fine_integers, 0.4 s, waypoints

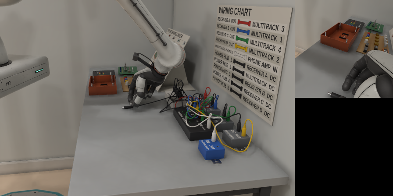R 472 279 17, -38 -17 -91, -42 91 0, 4, tips 24 48 155, 26 86 157, 9 62 106, -14 58 93, -30 56 84. Base. Camera 754 -726 422, -20 92 -34, 98 21 0
47154,27929,1747,5793,-26576,1243,391,2425,4837,15460,2588,8562,15653,876,6155,10552,-1410,5752,9318,-3039,5560,8429,0,0,0

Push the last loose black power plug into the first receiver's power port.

46169,27464,-28,5871,-26544,1387,351,2404,4846,15460,2476,8469,15662,867,6172,10581,-1421,5754,9304,-2999,5566,8430,-3,10,4
